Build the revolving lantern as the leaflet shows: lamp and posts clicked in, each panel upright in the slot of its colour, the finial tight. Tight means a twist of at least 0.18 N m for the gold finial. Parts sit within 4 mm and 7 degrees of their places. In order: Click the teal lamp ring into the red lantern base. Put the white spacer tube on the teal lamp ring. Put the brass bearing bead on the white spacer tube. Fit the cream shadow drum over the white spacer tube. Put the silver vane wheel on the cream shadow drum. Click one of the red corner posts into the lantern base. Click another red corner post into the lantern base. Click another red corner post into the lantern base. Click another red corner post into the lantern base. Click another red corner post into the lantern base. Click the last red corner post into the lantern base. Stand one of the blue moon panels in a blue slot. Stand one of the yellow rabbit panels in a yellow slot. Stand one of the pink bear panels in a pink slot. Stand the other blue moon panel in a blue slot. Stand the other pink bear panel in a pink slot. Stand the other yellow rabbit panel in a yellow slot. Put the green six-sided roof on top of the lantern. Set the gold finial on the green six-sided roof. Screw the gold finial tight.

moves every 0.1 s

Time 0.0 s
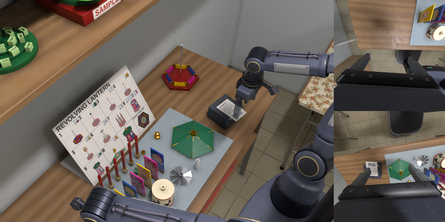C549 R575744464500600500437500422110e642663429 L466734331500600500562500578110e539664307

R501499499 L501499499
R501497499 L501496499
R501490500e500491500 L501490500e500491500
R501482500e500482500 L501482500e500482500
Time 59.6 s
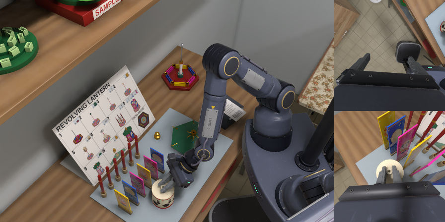C549 R498789404438574476464500593017e543675450 L549723303500600500485500599110e617653340

R501491501
R501482501
R501476501
R502473502500501500500
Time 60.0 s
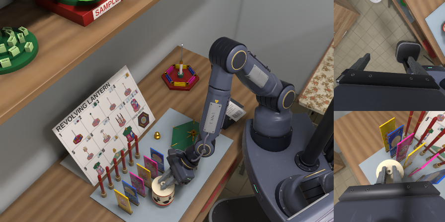C549 R498782405438574476464500593017e548670451 L549723303500600500485500599110e617653340

R509466509500505500500
R518463517500509500500
R527472525500514500500
R534483532500518500500
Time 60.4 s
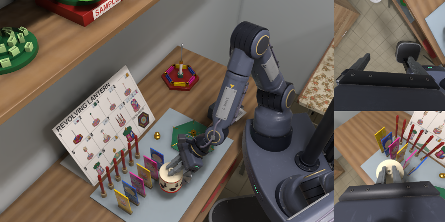C549 R506769412435574486479501598017e563658455 L549723303500600500485500599110e617653340

R536492535501519500500
R536495535501519500500
R537496535500520500500
R537496535500520500500e519492502
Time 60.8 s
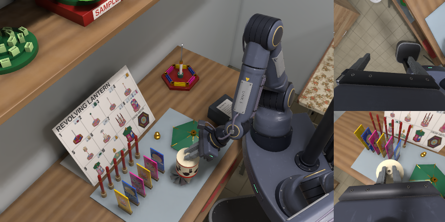C549 R522766427433574505508501600017e572654458 L549723303500600500485500599110e617653340

R536496535501519500500
R534496536501519500500
R527496537500519500500
R521494540500520500500
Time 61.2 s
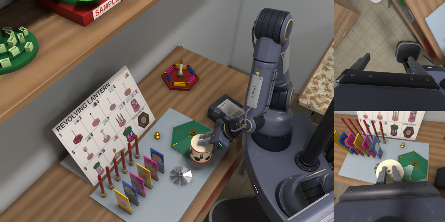C549 R535764442437574523535501594017e579651462 L549723303500600500485500599110e617652340

R512494542501520500500
R504494545501520500500
R494493547500519500500
R487492549500519500500
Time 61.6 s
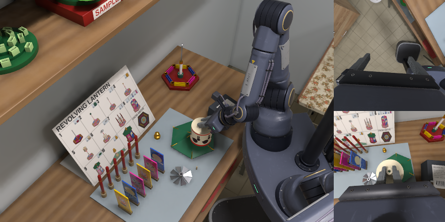C549 R535761462447575540561500580017e581650472 L549723303500600500485500599110e617653340

R482491550500518500500
R478490551501518500500
R477491551501519501500
R477491550501519501500
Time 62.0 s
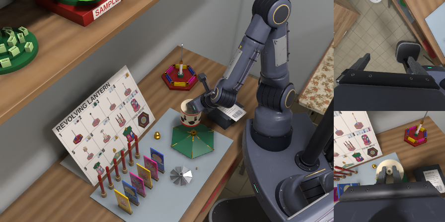C549 R525758484461575554581500559017e582650482 L549723303500600500485500599110e617652340

R477490549500518501500
R477490550500518500500
R477490551501518500500
R477491550501518501500
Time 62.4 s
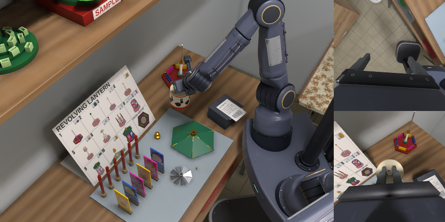C549 R515754505477575563594499535017e579652485 L549723303500600500485500599110e617652340

R477491549501518501500
R478491549500519500500
R478491548500518500500
R478491548501518501500e470513496
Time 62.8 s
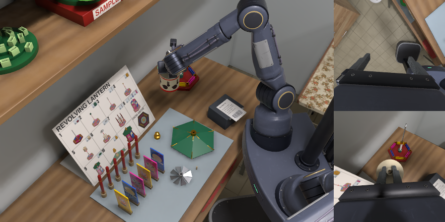C549 R505751526495575566600499507017e569655484 L549723303500600500485500599110e617652340

R478491547501518501500
R480491543500516500500
R485493533500512500500
R490495523500508501500
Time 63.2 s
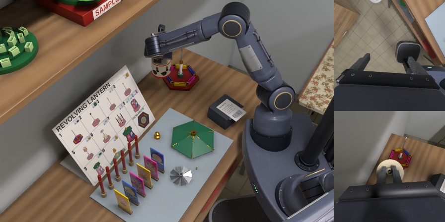C549 R497748543510575566599499485017e556662485 L549723303500600500485500599110e617652340

R496497510501504501500
R500499503
hold
hold
hold
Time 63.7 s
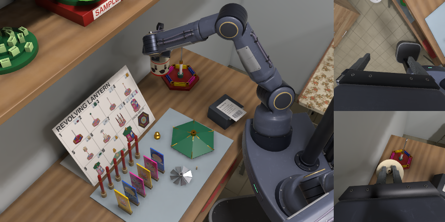C549 R496747545511574566599500483017e554664486 L549723303500600500485500599110e617652340

hold
R501499499
hold
R501499499
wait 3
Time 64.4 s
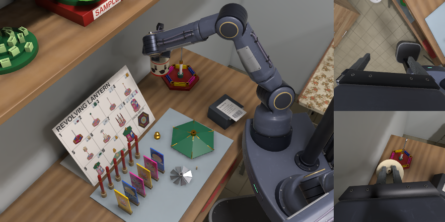C549 R496747544511574566599500483017e554664486 L549723303500600500485500599110e617652340

R508489507500503500500
R515479514500505500500
R516476516499505500500
R515477516500505500500
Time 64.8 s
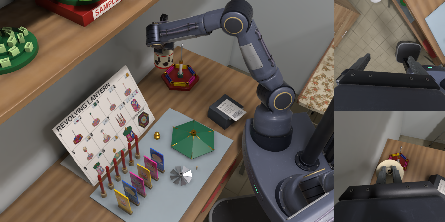C549 R501739550515575565597500477017e558662488 L549723303500600500485500599110e617652340

R515478517500506500500
R515479518500506500500
R513485517500505500500
R511491515500504500500
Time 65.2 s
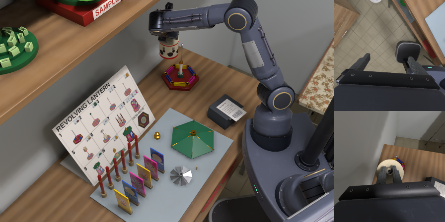C549 R507732557521575563595500469017e562660490 L549723303500600500485500599110e617652340

R507495509
R503498503501501500500
hold
R501500499
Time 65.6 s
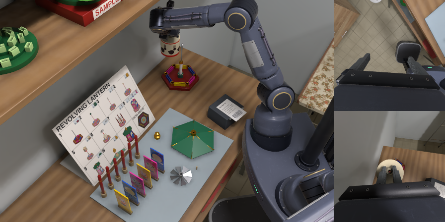C549 R507731558522574564595500468017e562660491 L549723303500600500485500599110e617652340

hold
hold
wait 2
R508500509
R516500519
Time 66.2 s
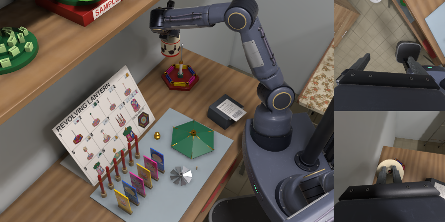C549 R509732560522574564595500468017e562660491 L549723303500600500485500599110e617652340

R521500526
R523500528
R525501529
R524503528
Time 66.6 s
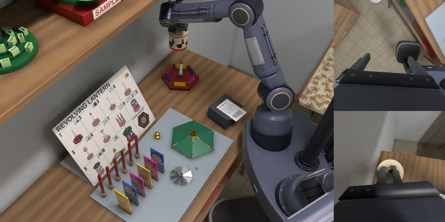C549 R518732572522574564595500468017e567659496 L549723303500600500485500599110e617652340

R514513516
R505524505
R501530500
R500530499
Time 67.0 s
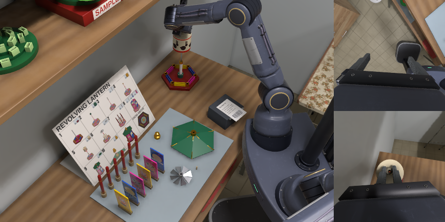C549 R521741576522574564595500468017e564661497 L549723303500600500485500599110e617653340

R501526500
R501522500
R501514499
R501509499499500500500
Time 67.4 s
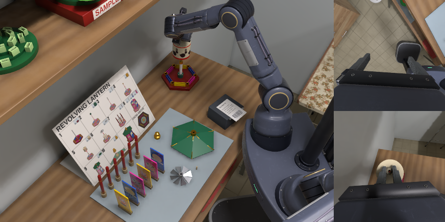C549 R521751576522574564595500468017e559664498 L549723303500600500485500599110e617652340

R501507500
R501507500
R501506499
R501506499
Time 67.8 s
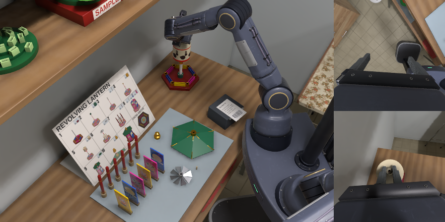C549 R522754576522574563595499468017e558665498 L549723303500600500485500599110e617652340

hold
hold
hold
R500513499
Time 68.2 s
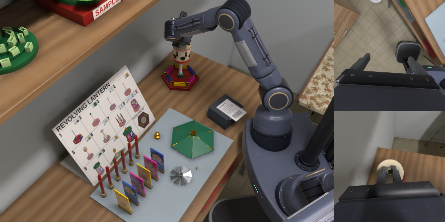C549 R522755576522574563595499468017e557666498 L549723303500600500485500599110e617652340

R500528499
R500538500
R500540499
R500537499
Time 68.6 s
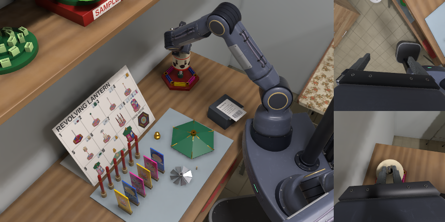C549 R522770576522574563595499468017e549673499 L549723303500600500485500599110e617653340

R500529499
R500520499
R500512499500500501510
R500506499
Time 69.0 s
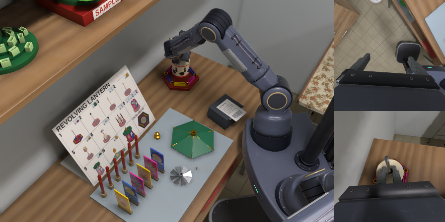C549 R522780576522574563595500468017e544678500 L549723303500600500485500599110e617652340

hold
hold
hold
hold
hold
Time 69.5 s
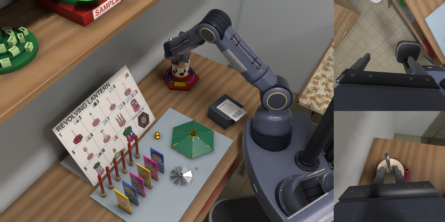C549 R521781576521574563595500468027e543679500 L549723303500600500485500599110e617652340

hold
R500490497
R499483490
R500487472500499500500
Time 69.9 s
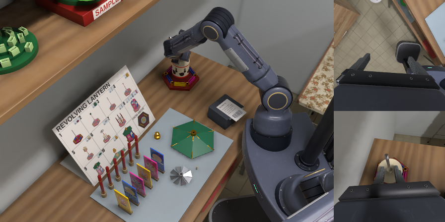C549 R521776573521575563595500468027e545676498 L549723303500600500485500599110e617652340

R501495455500498500507e502486472
R502501447500498500500
R503504447
R504507446500499500500
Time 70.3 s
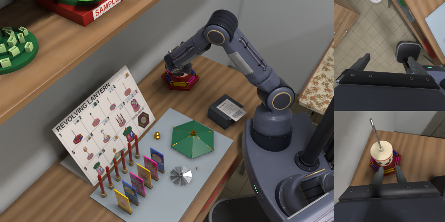C549 R522777550519575564596500471034e546670486 L549723303500600500485500599110e617652340

R504508445500498500500
R503509447
R503510446500498500500
R503510447
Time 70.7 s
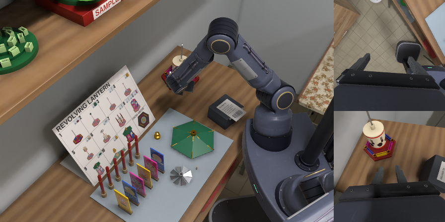C549 R523781526517574565596501474034e546669473 L549723303500600500485500599110e617652340

R503510447499498499500
R503510447
R503510446500498500500
R503510448
